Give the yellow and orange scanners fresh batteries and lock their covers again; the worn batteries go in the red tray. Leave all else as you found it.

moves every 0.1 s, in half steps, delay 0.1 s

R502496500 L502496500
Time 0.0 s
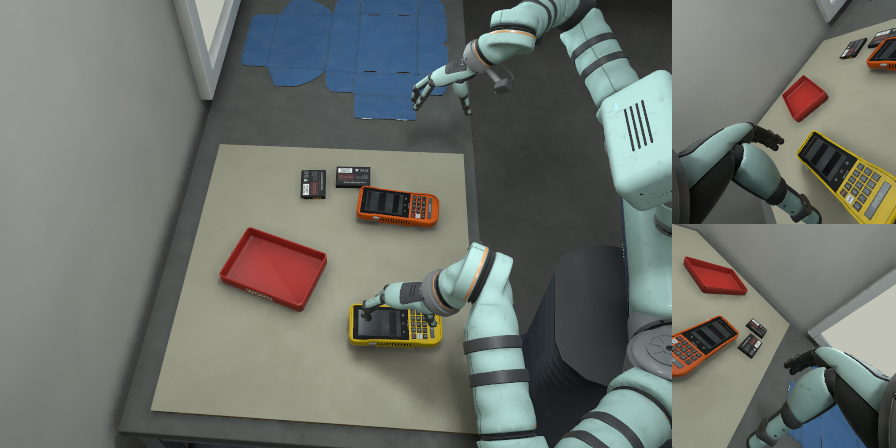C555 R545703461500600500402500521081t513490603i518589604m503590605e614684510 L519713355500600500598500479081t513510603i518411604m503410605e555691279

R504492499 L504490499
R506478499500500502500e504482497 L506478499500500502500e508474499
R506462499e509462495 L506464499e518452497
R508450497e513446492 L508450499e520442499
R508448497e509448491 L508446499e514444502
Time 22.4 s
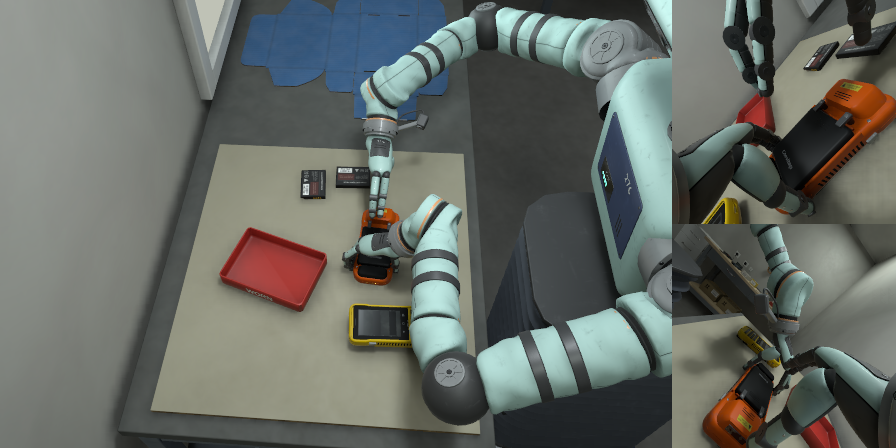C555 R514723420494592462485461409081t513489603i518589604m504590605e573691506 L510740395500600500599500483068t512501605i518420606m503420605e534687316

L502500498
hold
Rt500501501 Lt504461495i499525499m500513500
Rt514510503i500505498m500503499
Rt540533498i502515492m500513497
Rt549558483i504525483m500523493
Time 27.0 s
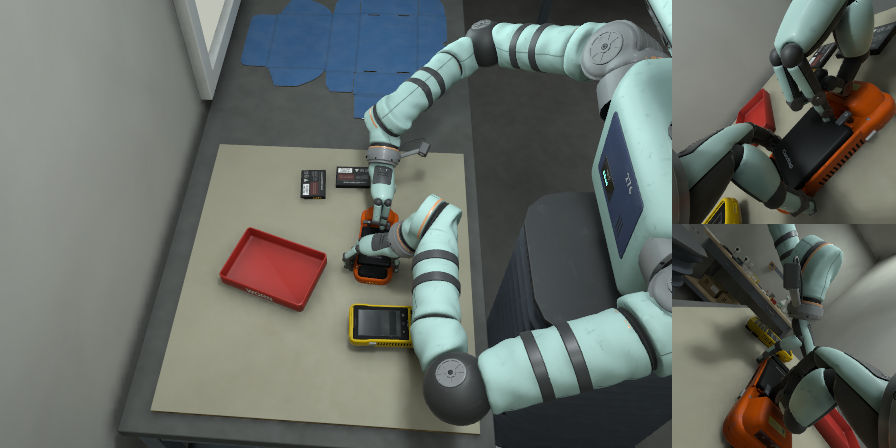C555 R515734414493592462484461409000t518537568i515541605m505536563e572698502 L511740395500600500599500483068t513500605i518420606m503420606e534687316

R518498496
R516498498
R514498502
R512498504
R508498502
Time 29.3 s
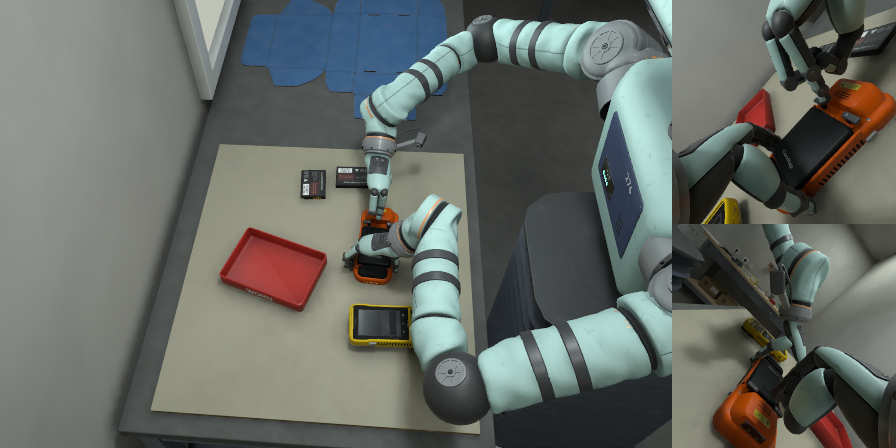C555 R513730417493592462484461409000t518537568i515539604m505536563e572696503 L510740395500600500599500483068t513501605i518420606m503420606e534687316

hold
R500502496
R498508488500496502500
R500512484
R500512490
R496508496
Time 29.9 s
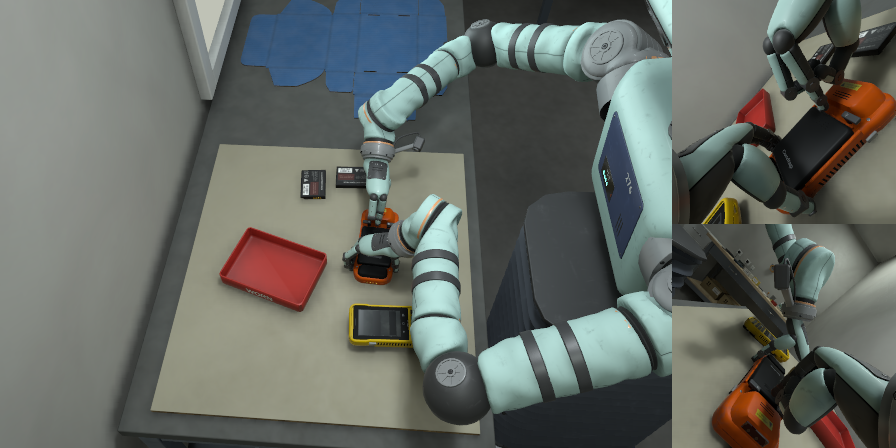C555 R513733415493592461486461409000t518537568i515539604m505536563e571698501 L510740395500600500599500483068t513501605i518420606m503420606e534687316

R490502498
R484498498
R484498498
R486498498i500501500
R486498500
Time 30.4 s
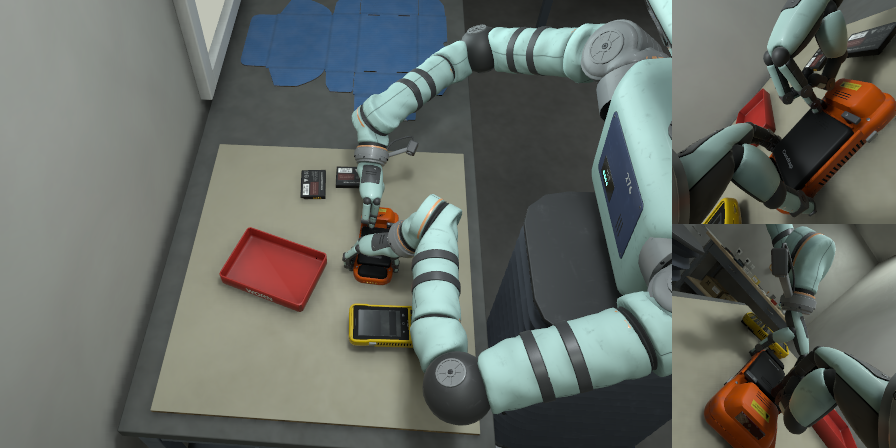C555 R509734415493592461486461409000t518537568i515539604m505536563e569699499 L510740395500600500599500483068t513501605i518420606m503420606e534687316

R486496504i499502501
R488496506
R492498506
R496498506
R498496504
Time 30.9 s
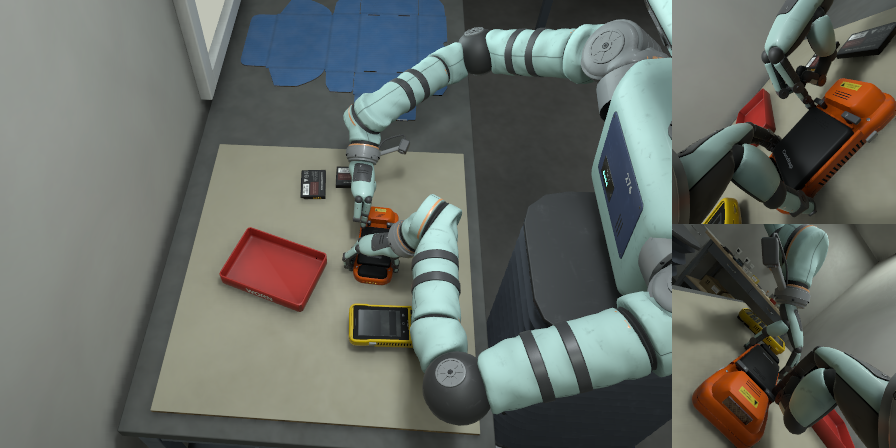C555 R506734416494592461486461409000t518537568i514541605m505536563e568699497 L510740395500600500599500483068t513501605i518420606m503420606e534687316

Ri500499500
R504494496
R508490492i500498499
R514486494
R526482500
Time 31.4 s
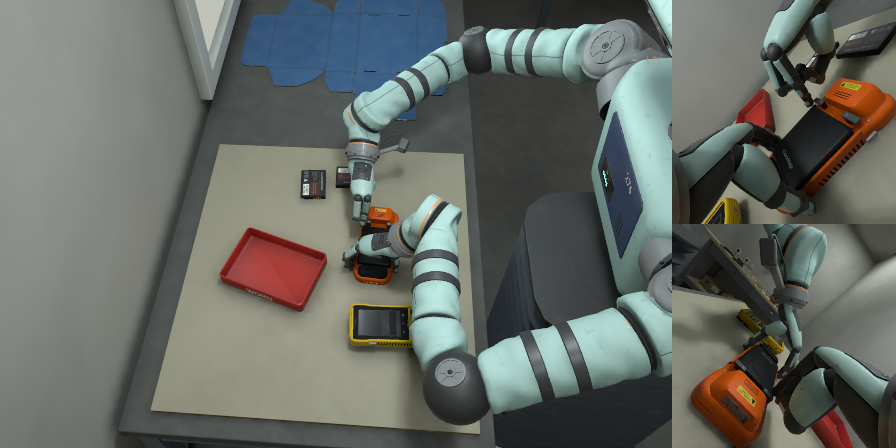C555 R506733416493592462486461409000t518537568i514540604m505536563e568698497 L510740395500600500599500483068t513501605i518420606m503420606e534687316

R534484504
R532490506i500501500
R524494504
R512498502i500501500
Ri500501500 Li499526499m501513499
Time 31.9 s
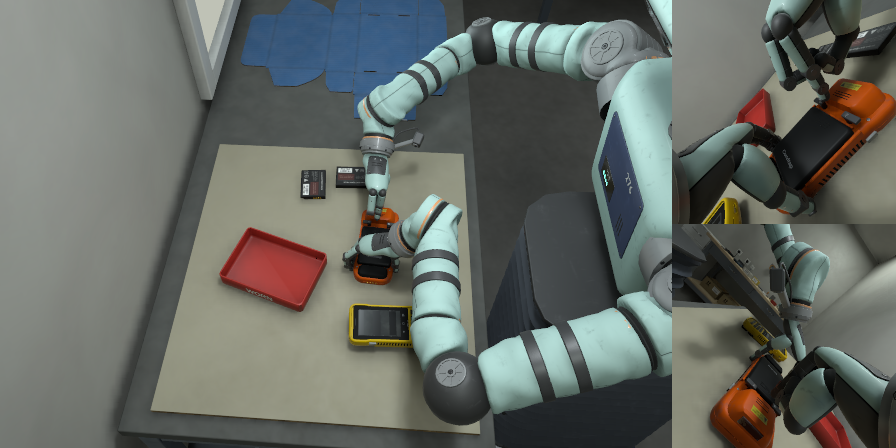C555 R513731417493592462486461409000t517537568i515538604m505536563e572697502 L511740395500600500599500483068t513501605i518420606m503420606e534687316

hold
R502496498i500501500
Lt500480500i499513501m500506500
Ri500501500 Lt500499500i501500500m499500500
Lt500501500i500499500m500499500
Lt500501500i500499500m500499500
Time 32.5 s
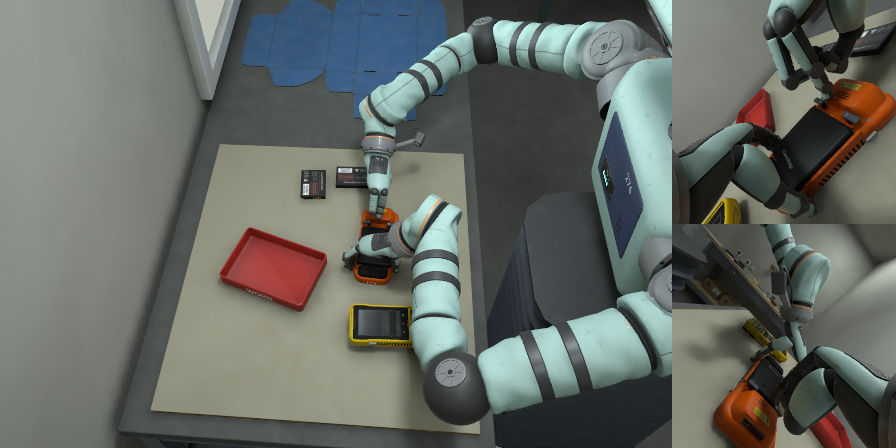C555 R513731417493592462486461409000t517537568i515537603m505536563e572697502 L510740395500600500599500483071t513502604i518419605m503419605e534687316

Ri500501500 Lt500501500i500499500m500498500
Lt500501500i500498500m500497500
Lt500506499i500494499m500493500
Lt500506499
Li500496499
hold
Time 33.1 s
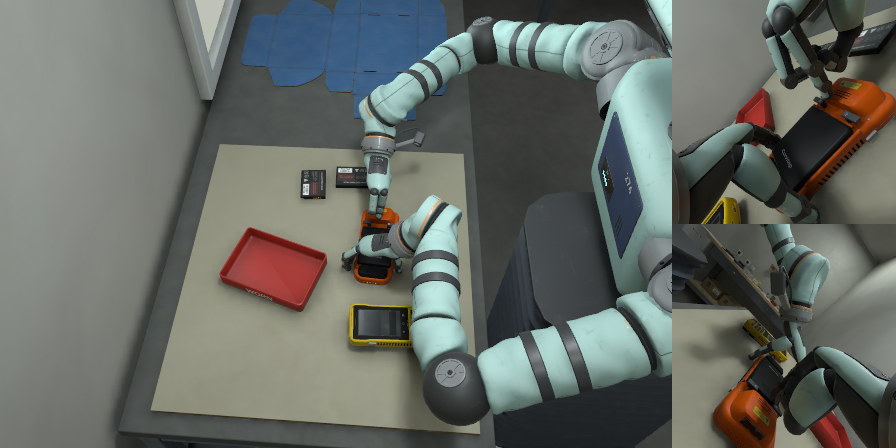C555 R513731417493592462486461409000t517537568i515537603m505536563e572697502 L511740395500600500599500483081t513509604i518412605m503412606e534687316

Lm500499500
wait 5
L502492500
L502480500
L502466498
L502454498
L502458498
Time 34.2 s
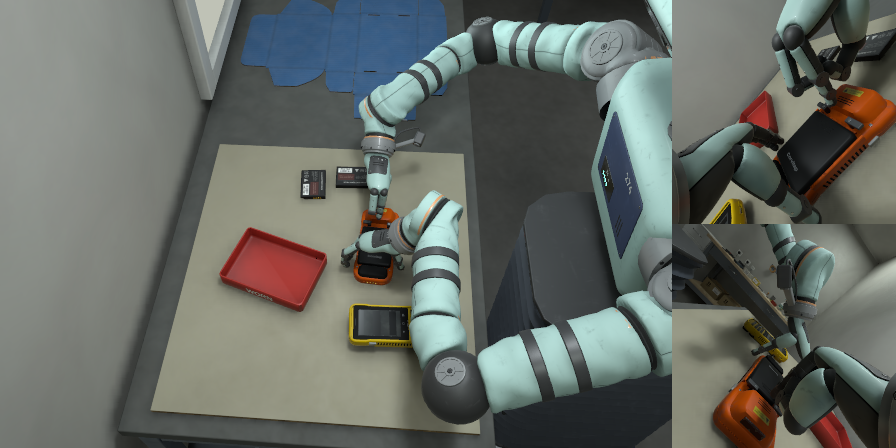C555 R513731417493592462486461409000t517537568i515537603m505536563e572697502 L511736395500600500599500483081t513510603i518411604m503410605e534685316

L502478498
L502492500
hold
hold
hold
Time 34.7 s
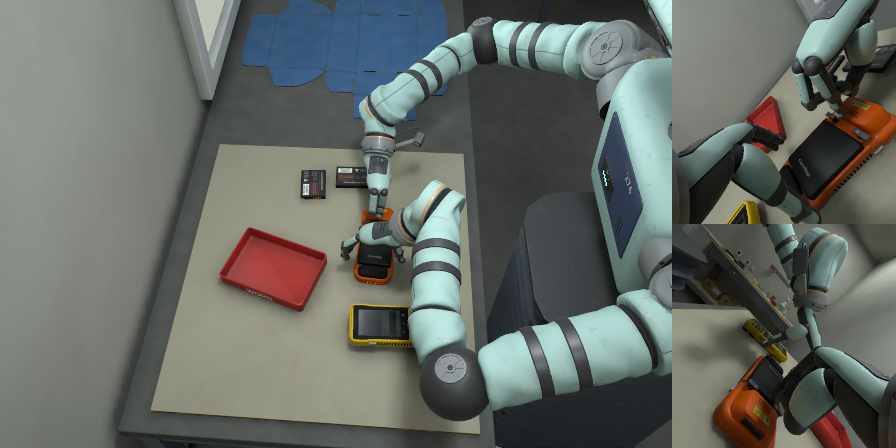C555 R513731417493592462486461409000t517537568i515537603m505536563e572697502 L511731395500600500599500483081t513510603i518411604m503410605e533682316

hold
L504494496
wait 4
Li499500500m500506500
Li497500500m500526496
Li496500500m501545479
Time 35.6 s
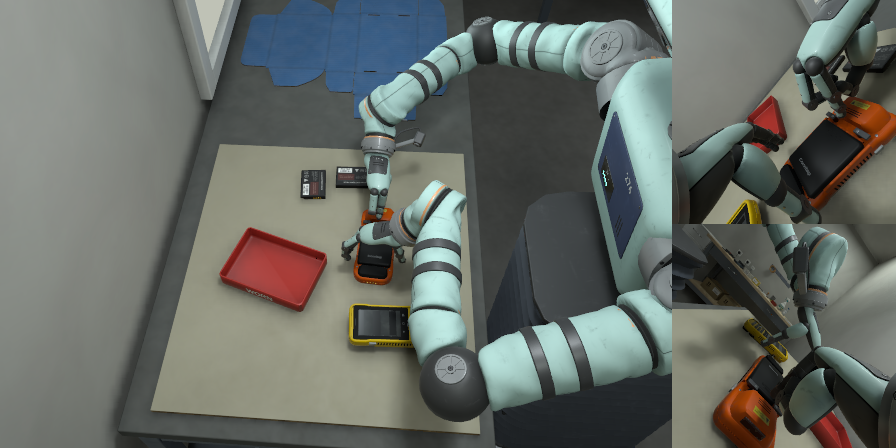C555 R513731417493592462486461409000t517537568i515537603m505536563e572697502 L511731395500600500599500483081t513510603i517411604m503415605e533682316

Li496500500m502543465
Lm501525464
hold
hold
Lm500500496
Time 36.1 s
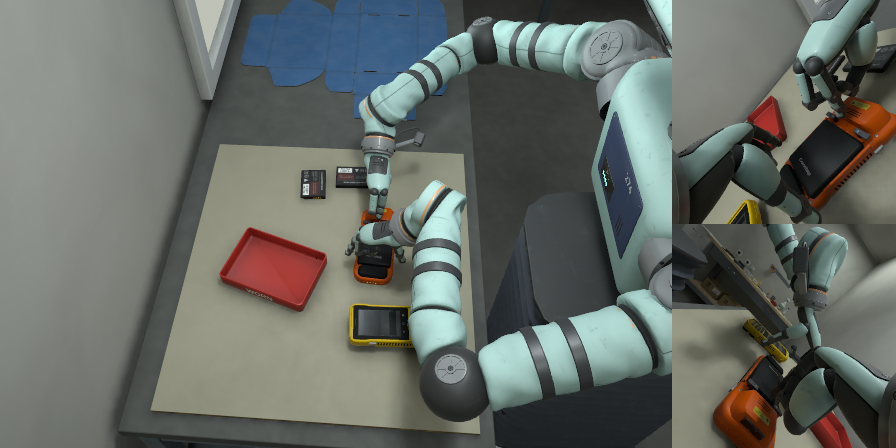C555 R513731417493592462486461409000t517537568i515537603m505536563e572697502 L511731395500600500599500483060t513510603i513411604m505464565e533682316

Lm500500498
R502500498 L502498502502500498500t500492501i500509501
R502506498 L504496512510500498500t500486501i500514501
R502512498 L504496520516498498500t500486501i500515501
R502514500 L504498522518498498500t500489500i500506500
R502514500 L506498522520500498500t500495500i500506500
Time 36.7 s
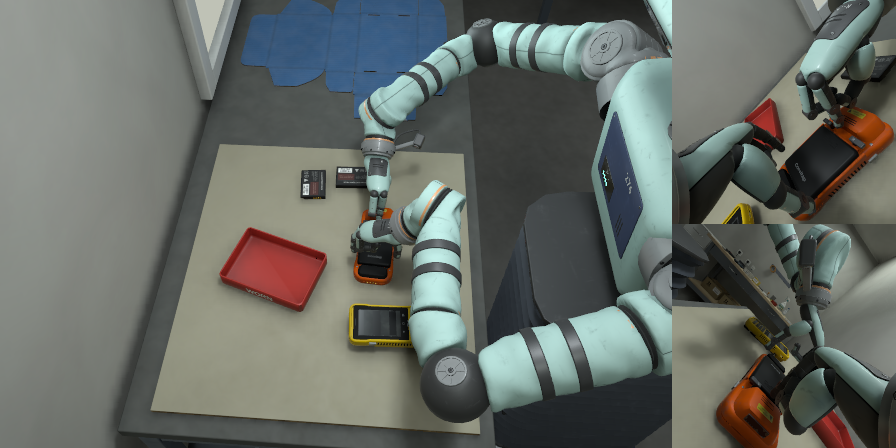C555 R513732417493592462486461409000t517537568i515537603m505536563e572698502 L511730398501600507599500484041t513498605i513424605m505464562e533683316

R502512498 L506496524520500498500i500503500
R502510498e494500496 L504496522518500496500t501488499i501514499m500500499
R502506498e494498498 L504498522518500496500t500498500i500501500m500499500
R500504498i499502501e496504496 L504498522518500498500m500500501
R502508498e498508494 L504498522516500498500m500500501
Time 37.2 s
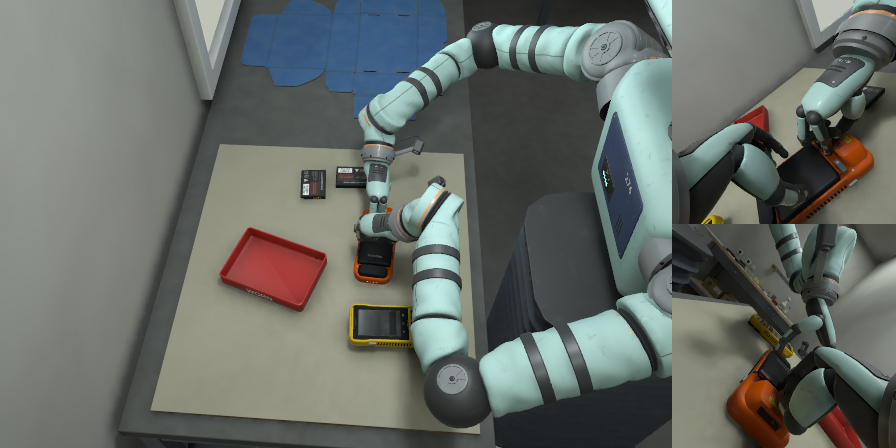C555 R513736417493592461486461409000t517537568i515537603m505536563e572699501 L512731405504597524599500484025t513487604i513436605m505463562e535688315

R502512498i499504501e500508492 L506500524514500498500
R502514498i499504501e500510492 L506504524510500500500
R502518496 L504504520
R502520496i499504501
R500522496
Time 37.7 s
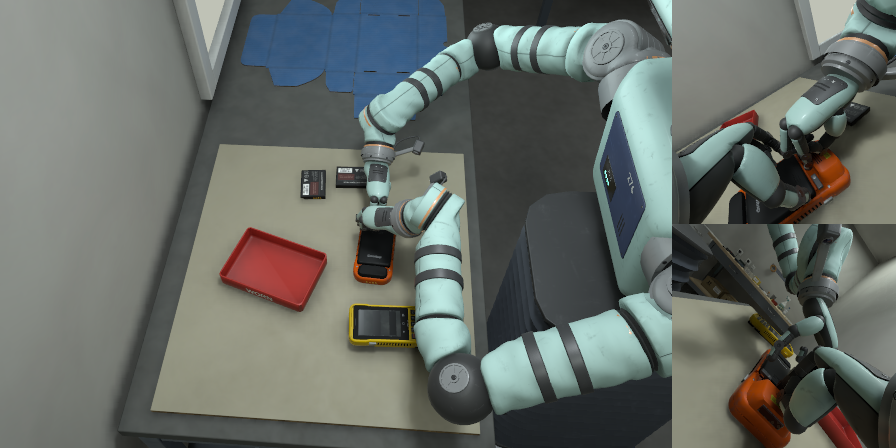C555 R513736417493592461486461409000t517537567i515538604m505536563e573699501 L513731412505594534599500484032t513491605i513430605m505463563e536692318

R500522494i499505501
hold
hold
hold
Rt501499501 L498498498
L494498498
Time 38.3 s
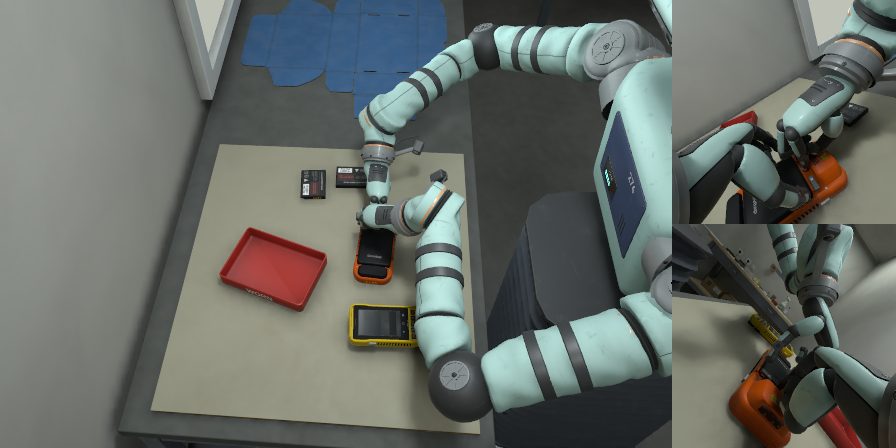C555 R513736417493592461486461409000t517538567i515539604m505536563e572699501 L513731412505594534599501484032t513491605i513430605m505463563e536692318

hold
hold
hold
Ri499506501 L498506498500498498500
L498512500500496498500
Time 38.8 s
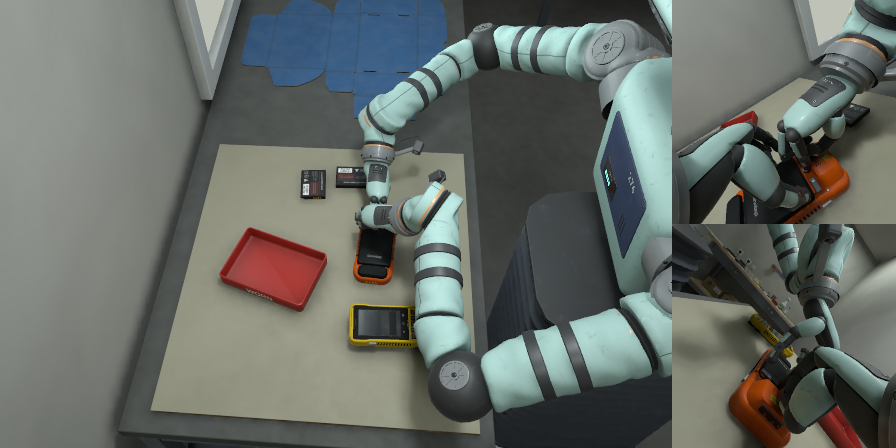C555 R513736417493592461486461409000t518537567i515539604m505536563e572699501 L513732412505594534599500484032t513491605i513430605m505463563e536692318

L498512500
L498510498
L498508498
L500506498
Ri498506501
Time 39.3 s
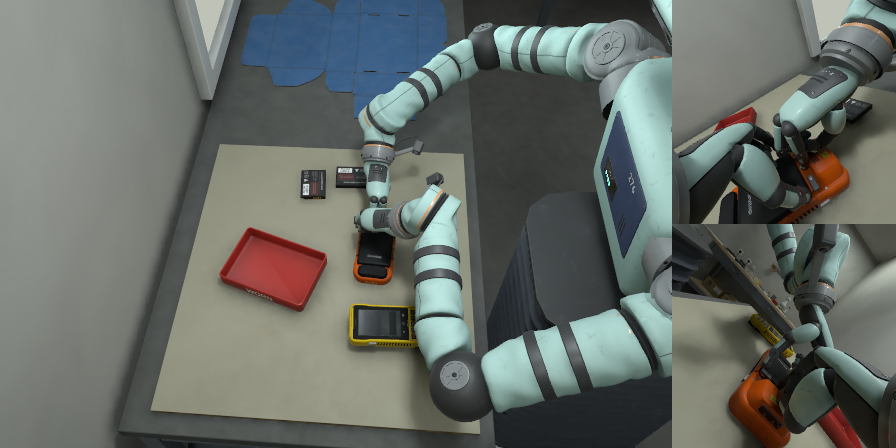C555 R513736417493592461486461409000t518537567i515539604m505536563e572699501 L513734412505594534599500486032t514491605i513430605m505463563e536694319

Rt500499502 Lt499496500i500503500
Ri498507501 Lt499494500i500506500
Lt499499500
Ri498508502
hold
Ri498509502 Lt499500500
Ri498509502 Lt500489499i501510499m500500499
Ri498510502 Lt502465491i503533490m500500497
Ri498510502 Lt505448477i507549475
Rt500498502i498511502 Lt507443470i509553468m500500497
Lm500500497
Ri498512502 L498502498t507444469
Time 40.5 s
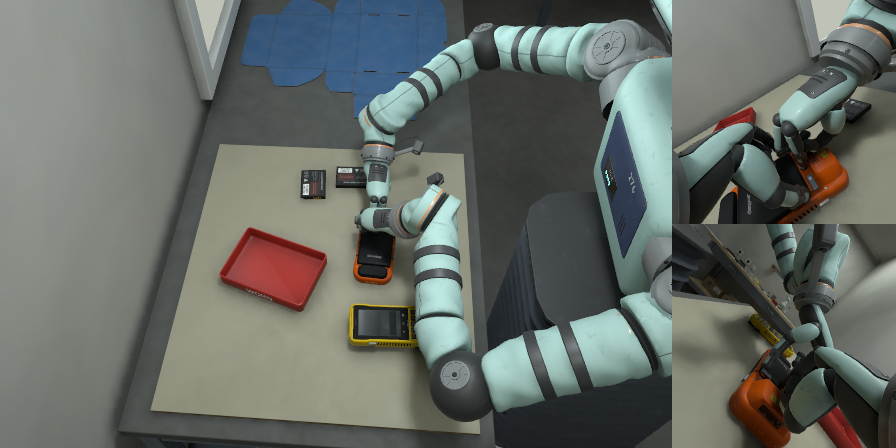C555 R513736417493592461486461409000t518538567i515540604m505536563e572699501 L513734412505594534599500485030t513490605i513432605m505463560e536694319

L496498498m500500497
Ri497513502 L494496498
L494494498
Ri497514502 L494492498m500500498
L494490498
Rt500497503i497514502 L494488498
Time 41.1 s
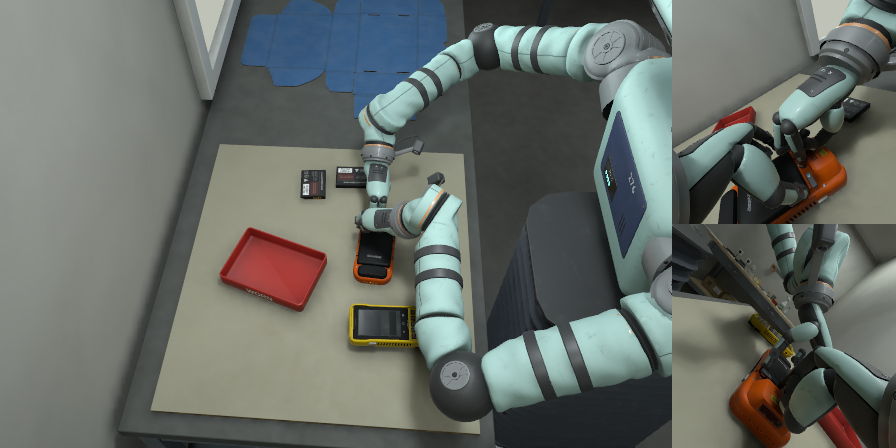C555 R513736418493592461486461409000t518538567i514540605m505536563e572699501 L513734412506594533599499486029t513488605i513430605m505463555e536694319

Ri497514502 L494488498502500502500i509555469m500499498
Ri497514502 L496488498
Ri497515502
Ri497515502 L494486498
Ri497515502
Ri497515502 L496496498
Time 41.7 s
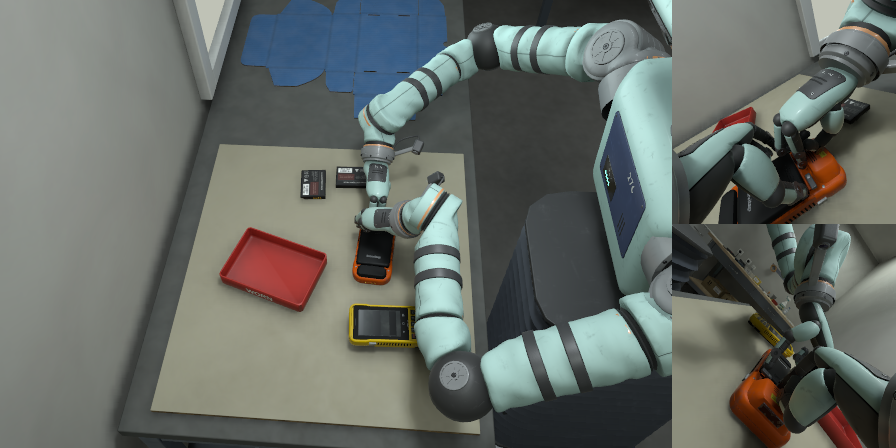C555 R513736418493592461486461409000t518538567i514541605m505536563e572699501 L513733412506594534599499485028t513487604i512430604m505462553e536693319

Ri497515502 L498506498t505469475i507533474
Ri497515502 L500504498t501485491i504521488m500500502
Rt500496503i497515502 Lt498510505i500496503m500501503
Ri497515502 Lt496531508i498476506m500501508
Rt500496504i497515502 Lt497531507i498472505m500501505
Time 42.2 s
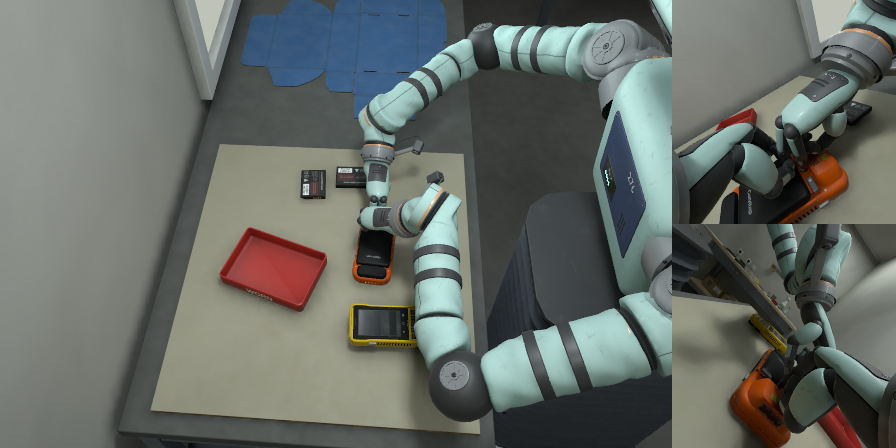C555 R513736418493592461486461409000t518538567i514541605m505536562e572699501 L512733413505594534599500486000t516462598i515455600m505463554e536693319

Ri497515502 Lt498523503
Ri497515502 Lt499512501i499486500m500500503
Ri497515502 Lt499508500i500496500
Ri497515502 Lt499505500i500501500
Ri497515502 Lt499502500i500503500
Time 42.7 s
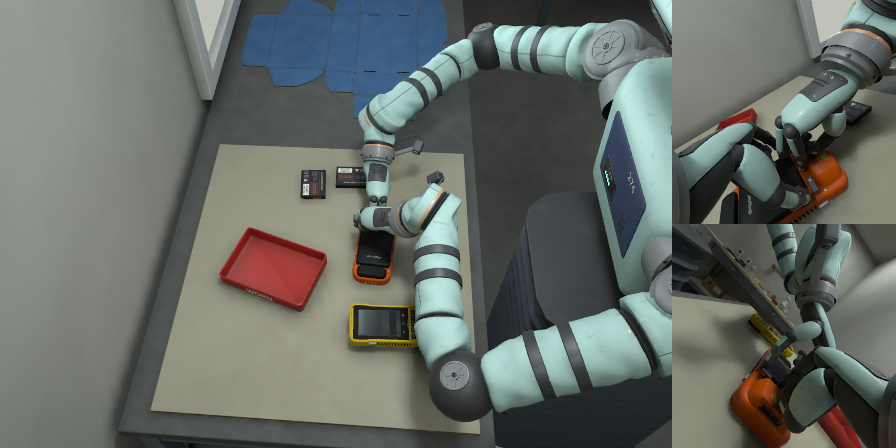C555 R513736418493592461486461409000t518538567i514541605m505536562e572699501 L512733413505594534599500486037t513494605i513425605m505464561e536694319

Rt500495504i497515502 Lt500498500
Ri497515502
Ri497515502
Rt499495504i497515502 Lt500486499i501516499
Ri497515502 Lt502468494i503533493m500500498
Ri497515502 Lt503461489i504538487m500500497
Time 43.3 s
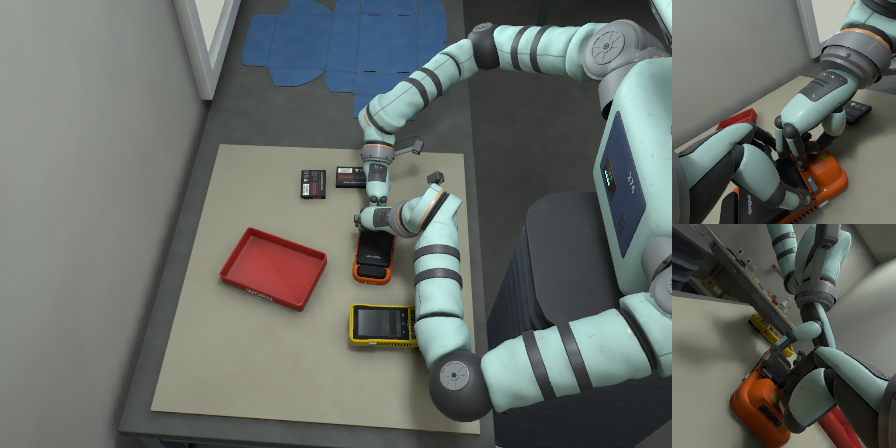C555 R513736418493592462486461409000t518537567i514541605m505536562e572699501 L513733413505594534599500486031t513491605i513431605m505464562e536694319

R502518494i497515502 Lt502468492i503531491
R502504496i497515502 L500496498t501477496i501522495m500500497e496492500
R502488496i497515502 L500488498t500485498i500514498
R504468498i497514502 L500482498t500490499i501510499m500500497
R504456498t500498501 L504478498t500493499i500507499
